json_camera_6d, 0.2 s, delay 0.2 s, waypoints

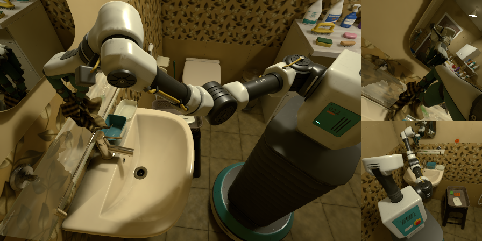R -257 -52 449, -27 59 76, -95 -26 -14, 0, tips 16 34 123, 24 46 124, 6 44 124, -10 43 56, -22 42 51. Base. Camera 1566, 3 -63 -77
{"arm": {"position": [-0.257, -0.052, 0.449], "rotation": [-0.117, 0.764, -0.635, -0.955, -0.262, -0.139], "gripper": 0.000, "thumb": [0.016, 0.034, 0.123], "index": [0.024, 0.046, 0.124], "middle": [0.006, 0.044, 0.124], "ring": [-0.010, 0.043, 0.056], "little": [-0.022, 0.042, 0.051]}, "base": [0.000, 0.000, 0.000]}

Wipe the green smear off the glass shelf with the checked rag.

{"arm": {"position": [-0.274, -0.010, 0.501], "rotation": [-0.116, 0.763, -0.636, -0.955, -0.261, -0.140], "gripper": 0.000, "thumb": [0.020, 0.068, 0.107], "index": [0.017, 0.030, 0.116], "middle": [0.004, 0.031, 0.115], "ring": [-0.010, 0.043, 0.056], "little": [-0.021, 0.042, 0.051]}, "base": [0.000, 0.000, 0.000]}
